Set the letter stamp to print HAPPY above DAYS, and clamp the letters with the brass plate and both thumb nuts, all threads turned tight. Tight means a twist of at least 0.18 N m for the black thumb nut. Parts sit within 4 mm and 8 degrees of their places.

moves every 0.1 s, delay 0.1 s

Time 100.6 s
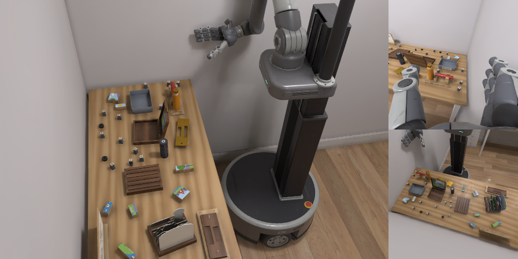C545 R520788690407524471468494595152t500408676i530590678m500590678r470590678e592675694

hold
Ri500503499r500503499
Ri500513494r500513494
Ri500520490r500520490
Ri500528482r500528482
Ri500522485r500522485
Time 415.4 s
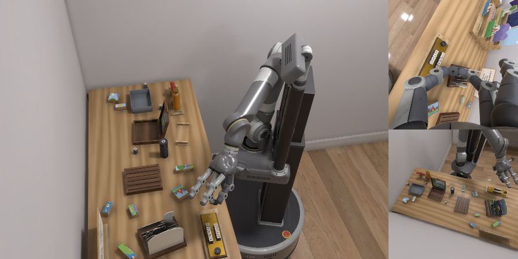C545 R527809467474575439433441455021t500476676i530609669m500521678r470608669e595739591

R501500499r500502499
hold
hold
hold
Re494499503
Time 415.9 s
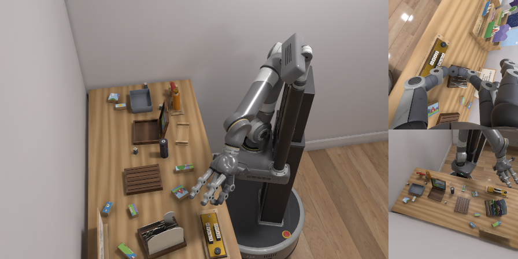C545 R527809467474575439433441455021t500476676i530610668m500521678r470610668e595739591

hold
hold
hold
hold
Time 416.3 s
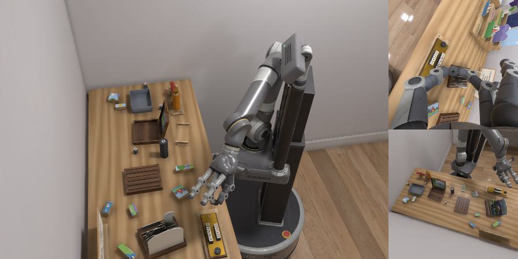C545 R527809467474575439433441455021t500476676i530610668m500521678r470611668e594739592

B500500499
B500500494
B500500484
B500500472
R499500501 B500500462
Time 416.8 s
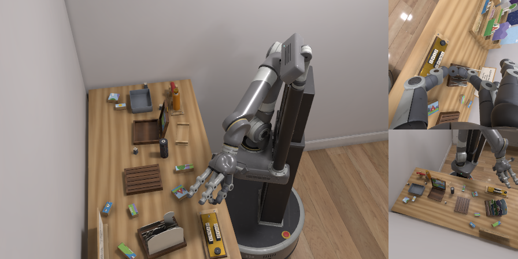C545 R525809468473575440432441456021t500476676i530610668m500521678r470610668e594739592

B500500453
B500500445
B500500438
R499499501 B500500433
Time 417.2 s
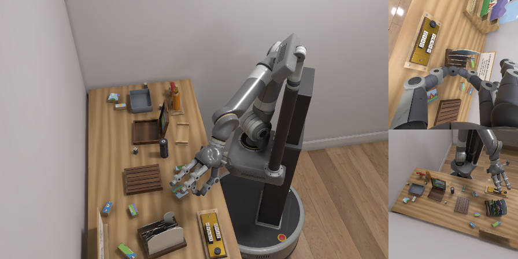C545 R509809479465575444427441466021t500476676i530610668m500521678r470610668e595739592

B500500428
B500500424
B500500422
B500500422
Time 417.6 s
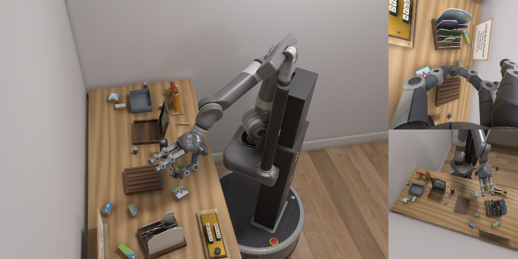C545 R487809501454575453421441483021t500476676i530610668m500521678r470610668e596739592

B500500424
B500500427
B500500432
B500500438
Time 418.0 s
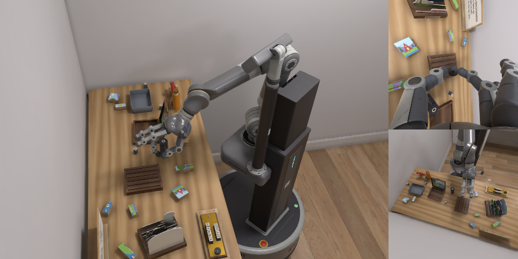C545 R470809528444575465419441502021t500476676i530610668m500521678r470610668e598739591

B500500444
B500500452
B500500461
R501500499501500500500 B500500472
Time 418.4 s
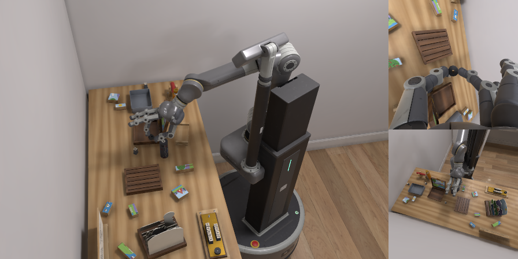C545 R462809551439575476421441516021t500476676i530610668m500521678r470610668e599739591

B500500482
R500500499 B500500492
R500500499 B497500497
B492500496
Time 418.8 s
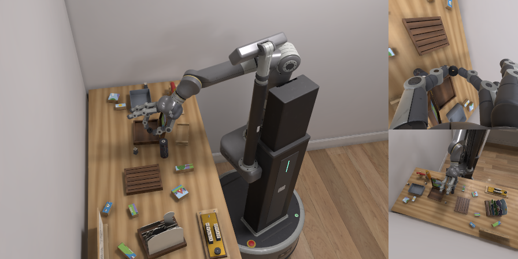C545 R460809559437575480422441520021t500476676i530610668m500521678r470610668e599739590

B485500492
B478500489
B472500485
B466501481
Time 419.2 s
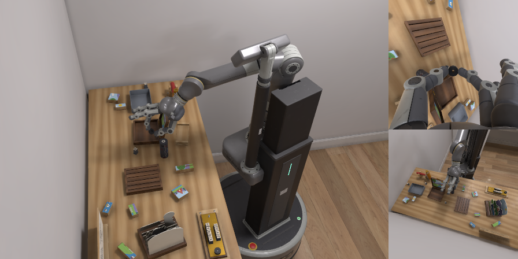C545 R463809556437576482422441522021t500476676i530610668m500521678r470610668e602739585

B460501477
R500500500 B454501476
R500500500 B449501474
B445502470
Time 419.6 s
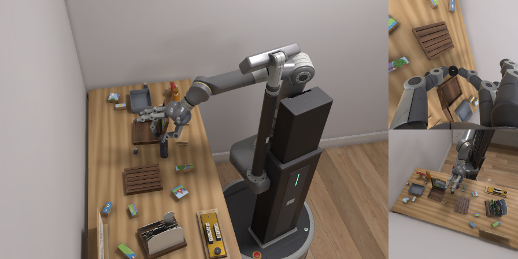C545 R470809550436575486424441527021t500476676i530610668m500521678r470610668e611739569

B442502467
B438502467
B435502466
B432502463
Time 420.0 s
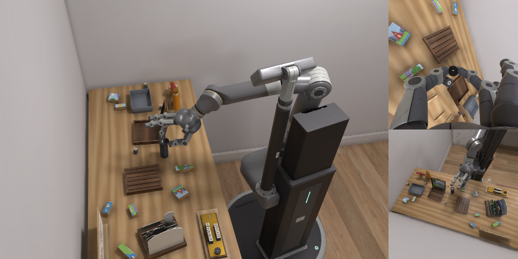C545 R480809541435575492427441535021t500476676i530610668m500521678r470610668e622739545

B430503462
B430503461
B429503462
B429503463
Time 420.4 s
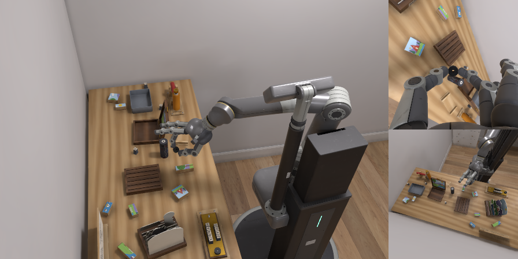C545 R491809528434575500432441543021t500476676i530610668m500521678r470610668e633739516

B430503463
B431502464
B433502465
B436502464
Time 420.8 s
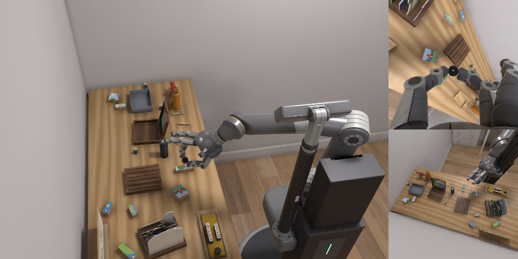C545 R500809513435575508437441551021t500476676i530610668m500521678r470610668e639739484

B439502465
B442502469
B446502471
B451502474
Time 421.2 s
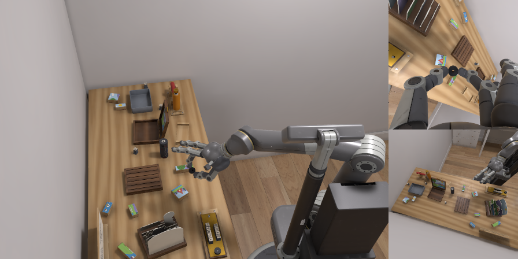C545 R507809500436575515443441557021t500476676i530610668m500521678r470610668e642739456

B456501477
B462501481
B468501482
R500500501 B474501485
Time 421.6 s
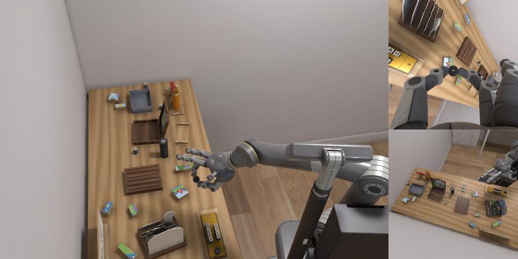C545 R511809489437575520448441561021t500476676i530610668m500521678r470610668e642739436

B480501490
B486501494
B493501496
hold
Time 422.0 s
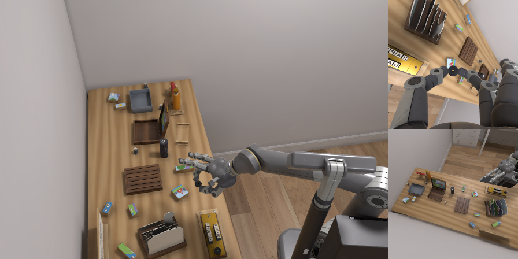C545 R512809484438575522450441563021t500476676i530610668m500521678r470610668e642739426

hold
hold
hold
hold
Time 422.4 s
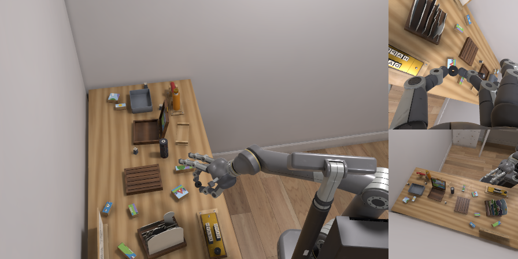C545 R512809484438575522450441563021t500476676i530610668m500521678r470610668e642739426

hold
hold
R504504498500497497500 B500500500
R507509496499494493500
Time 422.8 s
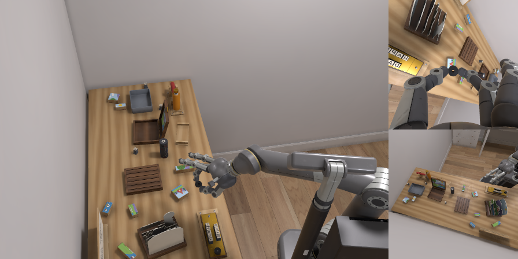C545 R512809484438575522450441563021t500476676i530610668m500521678r470610668e642739426

R509516495498490488500
R510524495497485483500
R511531495494482481500
R510533496493481480500
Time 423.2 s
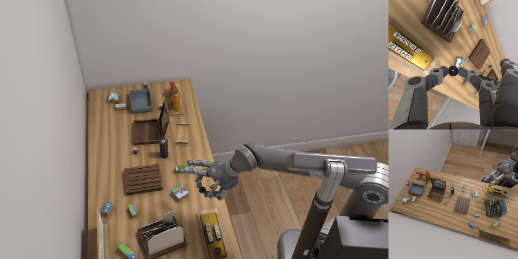C545 R516816481450586511431453555021t500476676i530610668m500521678r470610668e638738431

R509533496491480481500m500495499r500499500
R507531496490481482500t500504498i500499501m500494498r500498501
R506528498490484484500t500505498i500497502m500493498r500497502
R504524498491488487500i500495503m500492498r500495503
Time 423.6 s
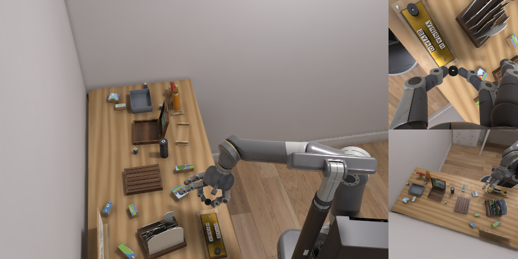C545 R521831479476596488408482535021t500477676i530610668m500521678r470609669e624739448

R502520499493493491500i500495503r500494504
R501516500495497494500i500495503
R500511500t500503499i500497501m500495498r500498501
R500506500i500501499r500502498
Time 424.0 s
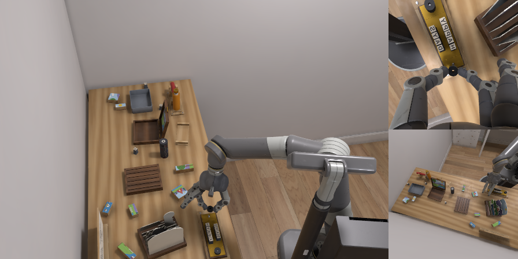C545 R522840478493597475403499524021t500477676i530604672m500521678r470604672e614742459

Ri500505497r500504497
Ri500506497m500496499r500505497
Ri500505497r500505497
hold
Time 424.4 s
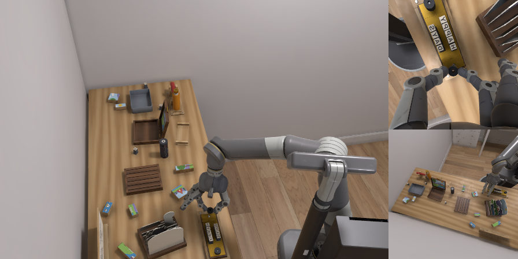C545 R522842478494597475403500524021t500477676i530607670m500521678r470606670e613743460

hold
R500501498
R500502496500500499500
R499503495
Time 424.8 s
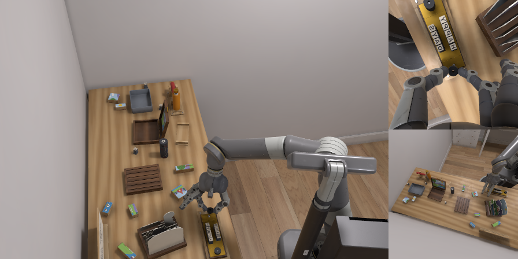C545 R522842478494597475403500524021t500477676i530610668m500521678r470609668e613743460

R499504495
R500504497
R500504499
R500503500
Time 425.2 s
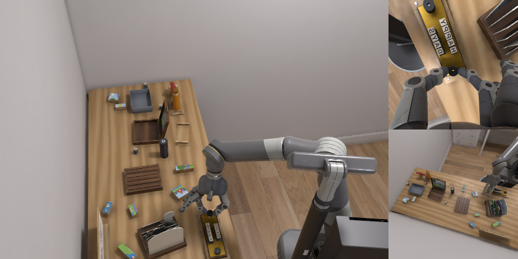C545 R522843476495597475403501524021t500477676i530610668m500521678r470610668e612743460

R500503500
R500503500
R500504500
R500505500
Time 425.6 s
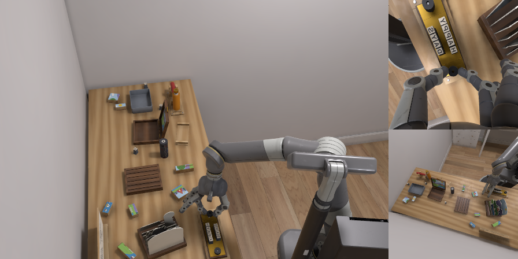C545 R522844476494597475403501524021t500477676i530610668m500521678r470610668e612743460

R500505500m500494498
R500505500t500504499i500499501r500499501
R500505500t500505499i500497502r500497502
R500505500i500494503m500494499r500494503
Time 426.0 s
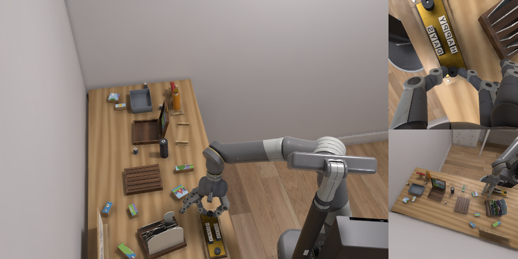C545 R522846476494597475403501524021t500476676i530610668m500520677r470610668e612743461

Ri500494503r500494504
Rt500506498i500494503r500494503
hold
hold
